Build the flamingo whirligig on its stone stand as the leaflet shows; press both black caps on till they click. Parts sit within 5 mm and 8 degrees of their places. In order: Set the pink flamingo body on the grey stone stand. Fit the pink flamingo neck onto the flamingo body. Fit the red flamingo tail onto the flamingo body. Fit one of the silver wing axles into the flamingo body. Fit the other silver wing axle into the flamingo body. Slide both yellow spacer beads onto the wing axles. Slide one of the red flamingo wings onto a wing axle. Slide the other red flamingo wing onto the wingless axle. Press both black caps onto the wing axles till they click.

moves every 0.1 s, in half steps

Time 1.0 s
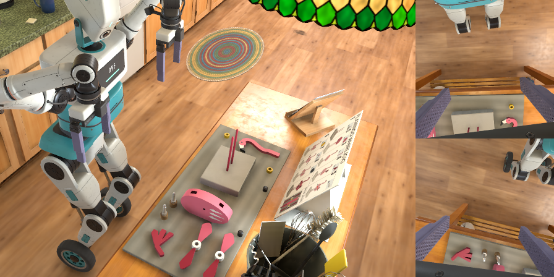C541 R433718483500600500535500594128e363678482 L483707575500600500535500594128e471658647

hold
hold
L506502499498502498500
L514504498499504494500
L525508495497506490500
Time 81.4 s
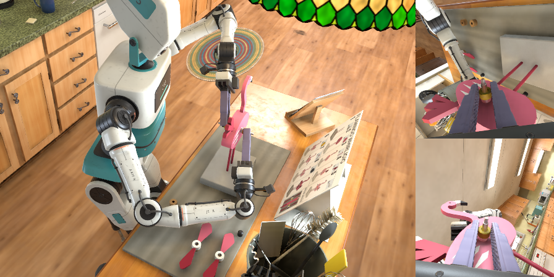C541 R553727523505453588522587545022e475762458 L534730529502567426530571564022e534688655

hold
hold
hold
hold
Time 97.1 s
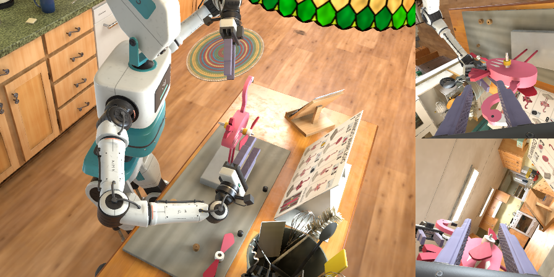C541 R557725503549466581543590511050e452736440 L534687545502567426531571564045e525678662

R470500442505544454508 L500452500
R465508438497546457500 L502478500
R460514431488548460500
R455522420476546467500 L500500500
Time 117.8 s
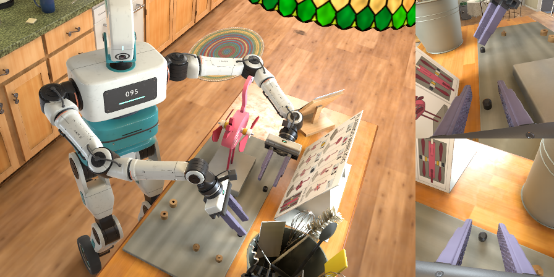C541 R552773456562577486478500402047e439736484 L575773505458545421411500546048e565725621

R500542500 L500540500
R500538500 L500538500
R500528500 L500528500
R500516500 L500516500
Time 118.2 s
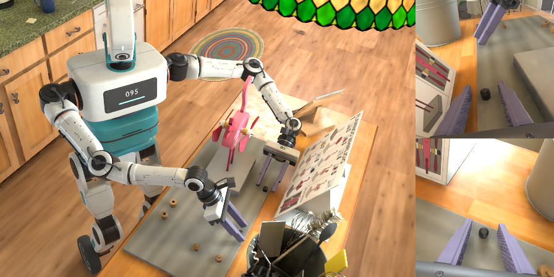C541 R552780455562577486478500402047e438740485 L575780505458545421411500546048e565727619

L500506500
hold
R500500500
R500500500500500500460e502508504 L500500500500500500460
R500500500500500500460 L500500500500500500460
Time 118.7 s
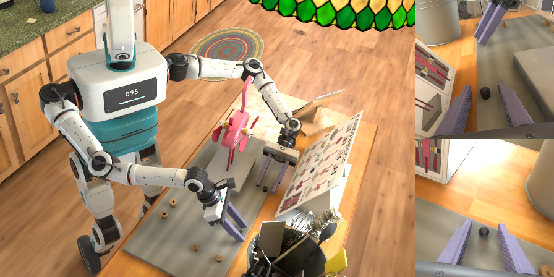C541 R552781455563577486478500402047e438741485 L575780505459545421411500546048e565728619

R500500500500500500460 L500500500500500500460
hold
L500500500500500500471
R500500500500500500469
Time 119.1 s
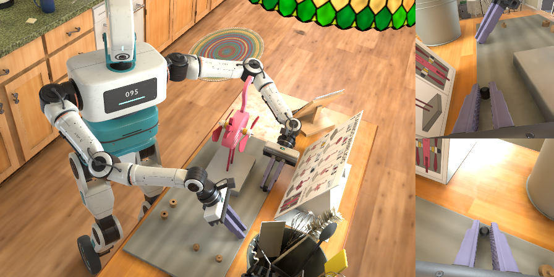C541 R552781456563577486478500402017e438742486 L575780505459545421411500546017e565728619

hold
hold
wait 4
R502492500 L500492500
R500482500 L500482502
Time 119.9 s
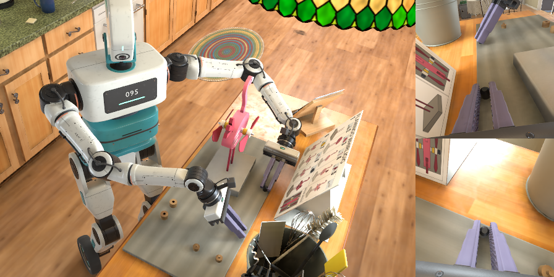C541 R552781456563577486478500402017e438741486 L575780505458545421411500546017e565728619

R496464500498498500500 L500464502502498502500
R490448501498496500500 L500448502505498509500
R467426506494486499500 L499438508517496526500e503472494
R445410510486474498500 L498434514527492541500e504468486
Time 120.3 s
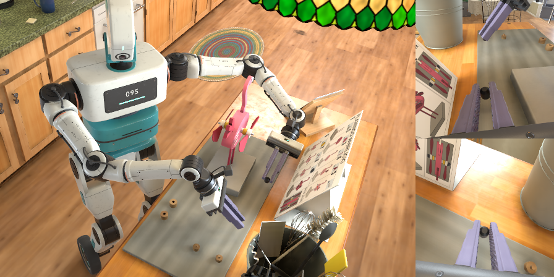C541 R547766456564576487486496401017e435738482 L576768506455546423411483543017e565724620

R432410512480460496500 L496432518533492550500
R432418516474448495500 L496438522534492552500
R433424521471444493500 L497442522534490552500
R437424523469446490500 L495440524534490552500
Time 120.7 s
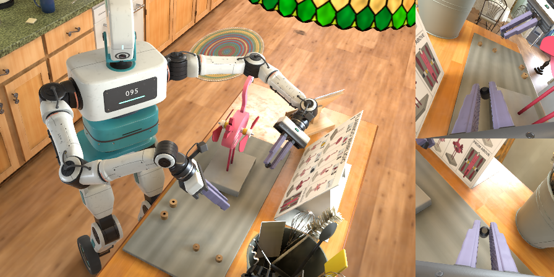C541 R532748460571570497521475405017e420736472 L575754511442544431424441527017e566719615

R439424527467448488500e444498476 L495438526534490552500
R440424531465448486500 L495440524534490552500e501480478
R443426540464448484500 L495440524534490552500
R446424546462450482500 L491436523534490552500
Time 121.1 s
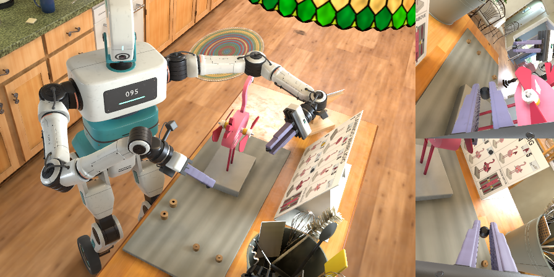C541 R521734466577563506546452425017e408735467 L574742516432537436448415506017e566715611

R453428561460454481500 L488438521534490552500
R461434574460456481500 L480440514533492550500
R470446587458456481500 L466456498527494541500
R479460596456458479500 L456474483521494531500
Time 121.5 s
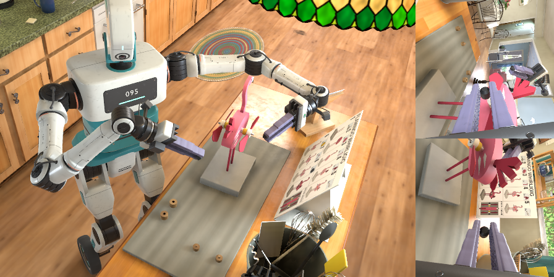C541 R511719484583554515556424468017e402733466 L568729518424525440484403479017e566713611

R488476601454462479500 L464490482510496517500
R496490606452464480500 L479498488
R502504607450468480500e521510506
R506514605448470482500 L498502498500500500500
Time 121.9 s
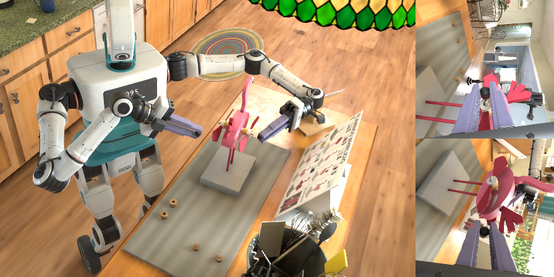C541 R511718507586547517546412512017e403735466 L564729515424523439489403477017e566714613

R510522602446474484500
R513528598445476488500 L500500500
R521538599447480490500
R529544594451484492500
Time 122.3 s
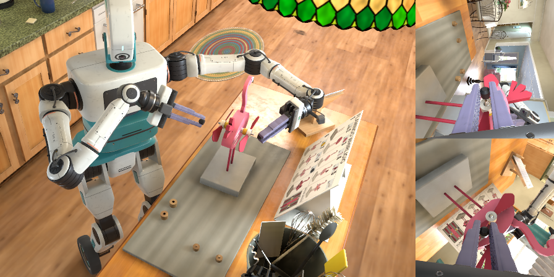C541 R514723526588545513534420550017e413732469 L564729515424523440489403476017e566714613

R542540571464490496500
R548530542482496498500
R537516514494498499500
R523504497
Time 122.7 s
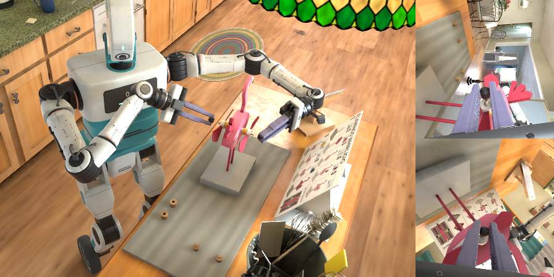C541 R523730537589545509529430565017e425730473 L564729515424523440489403477017e566714613

hold
R502500498
hold
hold
R502500498 L498500500
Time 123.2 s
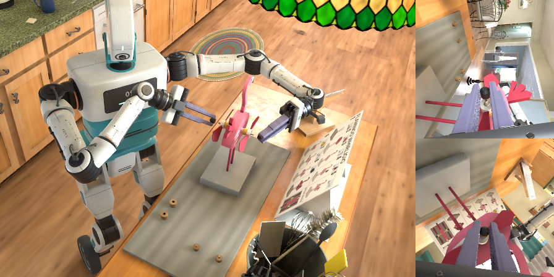C541 R524730536589545510529430565017e425730474 L564729515424523440489403477017e566714613

R506500497 L494500503
R508500497 L491500505
R508500497 L489500507
R511500495 L489500505
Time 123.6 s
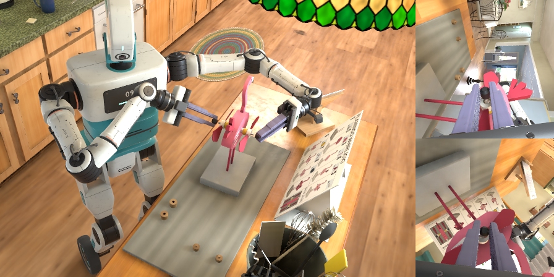C541 R526730536589545510529430565017e425730474 L561729516424523439489403476017e566714615

R511500495 L491500505
R511500495 L489500505
R511500495 L489500505
R508500497 L489500505
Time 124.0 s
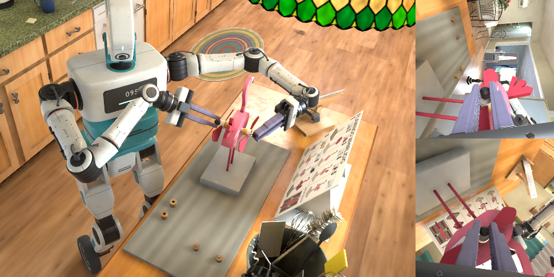C541 R528730535589545510529430565017e426730474 L559729517424523439489403477017e565714618

R508500497 L491500505
hold
hold
hold
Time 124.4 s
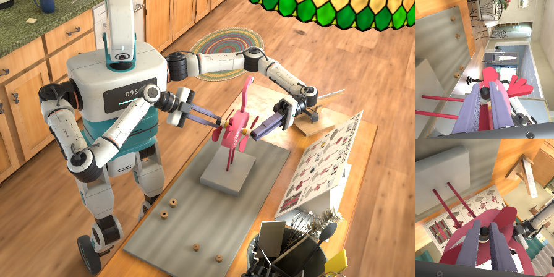C541 R529730534589545510529430565017e426730474 L558729518424523439489403477017e565714619

hold
R504500496 L496500502
R507500495 L492500503
R509500493 L489500505
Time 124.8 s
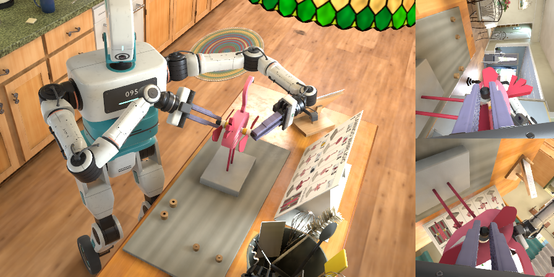C541 R529730534588545510529429565017e426730474 L558729518425523438489403477017e565715620

R513500491500502500500 L485500504
R515500490 L483500504
R515500490 L481500506
R516500488 L481500506
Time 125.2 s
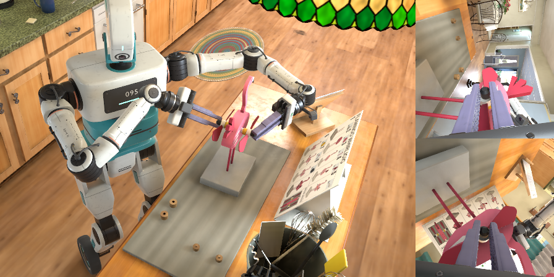C541 R529730534588546511529429565017e426730474 L558729518426523437489403476017e565715621

R517500488 L479500506
hold
hold
R513500489 L483500504
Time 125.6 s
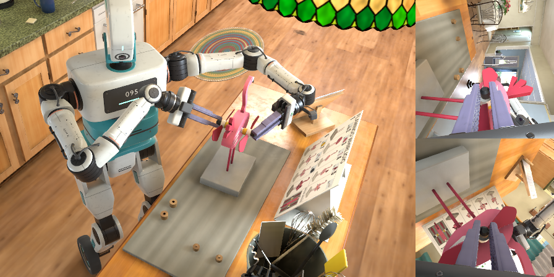C541 R530730534588546511529429565017e426729474 L558729518426524437489403476017e565715622

R511500491 L485500504
R507500493 L490500503
R505502494 L492500501
R502502496 L496500500
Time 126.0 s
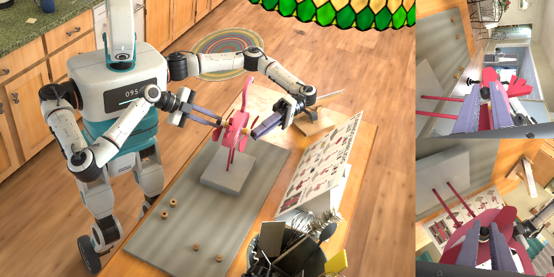C541 R529730534589545510529429565017e426730474 L558729518425523439489403476017e565715620

R500500496 L498502498
R498500498
hold
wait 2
R500500498500500500523 L500500500500500500523
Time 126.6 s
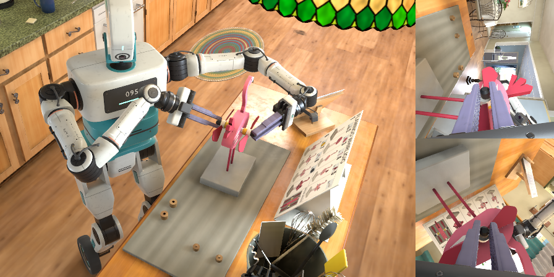C541 R529730534589545510529429565017e426730474 L558729518424523440489403477017e565715619

hold
hold
hold
hold
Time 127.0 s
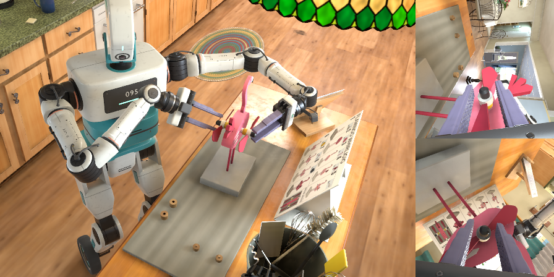C541 R529730534589545510529429565040e426730474 L558729518424523440489403477040e565715619

L500500500
hold
R494496501 L506498505
R484492500 L515494512
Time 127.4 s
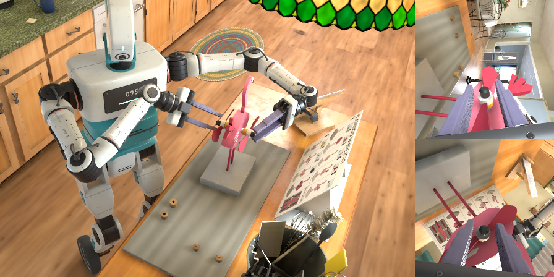C541 R528729534589545510529429565040e426730474 L559728518424523440489403477040e565715619

R468478496 L528480521494496497500e496494514
R456462495 L539462531486492496500e495494526
R454438495e483462490 L540430539482488496500e492492537
R458422495e493454493 L535404544482488496500
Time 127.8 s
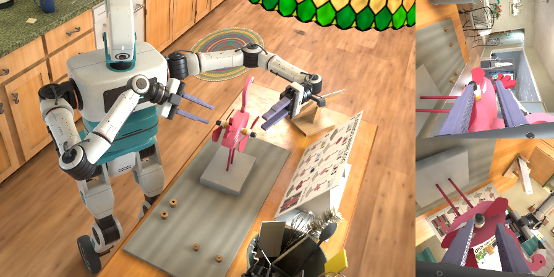C541 R519719533589545510529429565040e422725472 L567717526429519432488402485040e564713624

R470434497 L523406565494496499500
R484456498 L513430584510506503500
R494480499 L515478594518512504500
L521518595518512504500
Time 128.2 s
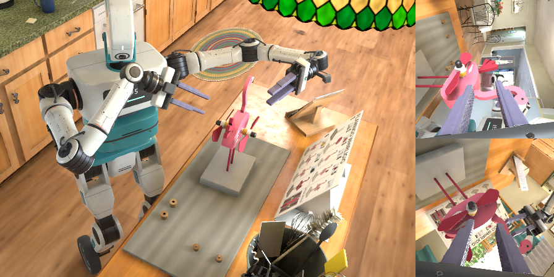C541 R516711532589545510529429565040e421718471 L571706544426522436489403480040e562711630

L520530573512508503500
L513524544
L506512519502504500500
hold
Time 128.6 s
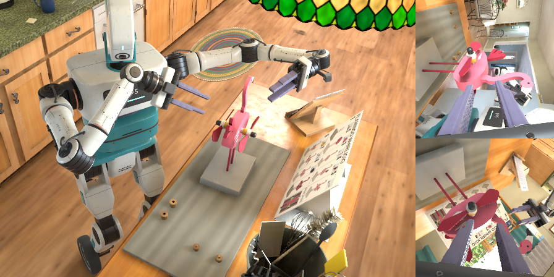C541 R516711532589545510529429565040e421718471 L573710552424523439489403476040e562713631

hold
hold
hold
hold
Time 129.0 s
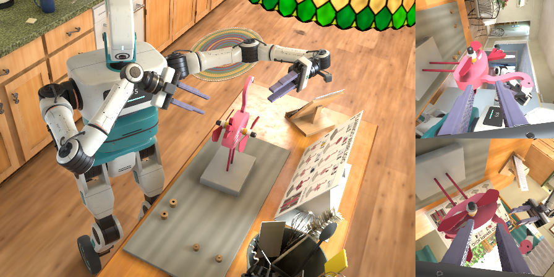C541 R516711532589545510529429565040e421718471 L573710552424523440489403476040e562713631

hold
hold
hold
hold
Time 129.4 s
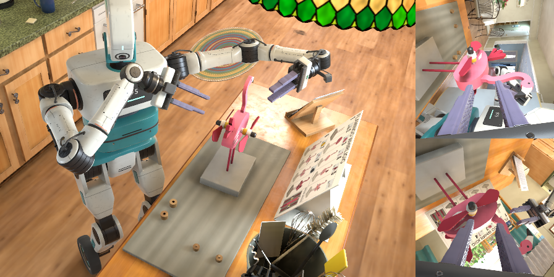C541 R516711532589545510529429565040e421718471 L573710552424523440489403476040e562713631

done
